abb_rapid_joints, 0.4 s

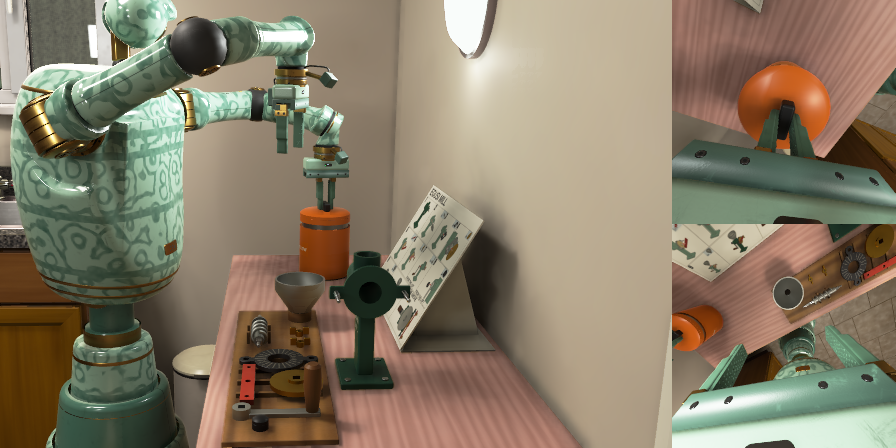R joints 122 8 -93 87 -100 113 -138, 411 19 377, 0 0 -100, 0 -100 0, 110. L joints 102 73 -103 113 120 -100 7, 407 373 187, 0 0 -100, -90 -44 0, 16. Torso joints 390. Base. Camera 805 -1391 530, -20 96 -21, 98 21 2
T_ROB_R: MoveAbsJ [121.8,8.4,-93.2,87.3,-100.1,112.6,-138.2], vmax, fine, tool0;
T_ROB_R: g_MoveTo 110.0;
T_ROB_L: MoveAbsJ [102.2,73.2,-103.5,113.0,120.4,-100.3,6.9], vmax, fine, tool0;
T_ROB_L: g_MoveTo 16.0;
Set_torso [390.3];
Set_base [0.0,0.0,0.0];

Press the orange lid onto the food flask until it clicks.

T_ROB_L: MoveAbsJ [101.3,73.1,-103.5,112.8,119.3,-99.2,6.4], vmax, fine, tool0;
T_ROB_L: g_MoveTo 0.1;
Set_base [0.0,-0.1,0.0];
